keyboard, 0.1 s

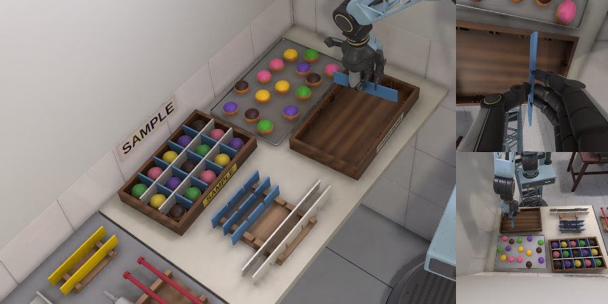R 216 1380 1357, 13 99 10, 55 -16 82, 0, tips 0 -12 175, 30 11 178, 0 11 178, -30 11 178. Base. Camera 1508, -10 77 63, 99 13 0

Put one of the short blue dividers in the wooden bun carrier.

> d9 f5 w12 e1
